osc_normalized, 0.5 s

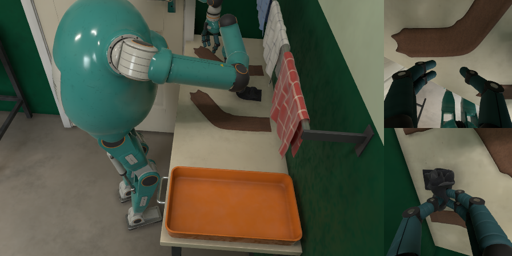R 500 -52 899, 26 -11 -96, -83 48 -28, 1, tips 0 -15 146, 12 3 146, -12 2 147. L 480 171 891, 0 -1 -100, 10 -99 1, 45, tips 0 32 146, 12 -31 147, -12 -31 147. Base. Camera -163 -1037 1760, 30 62 -72, 92 -39 4

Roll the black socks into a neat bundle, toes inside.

[0.020, -0.017, 0.047, -0.014, -0.018, 0.000, 1.00, 0.000, 0.000, 0.000, 0.000, 0.000, 0.000, 0.000, 0.000, 0.000, 0.000, 0.000, 0.000, 0.000, 0.000, 0.000, 0.28, 0.000, 0.000, 0.000, 0.000, 0.000, 0.000, 0.000, 0.000, 0.000, 0.000, 0.000, 0.000]
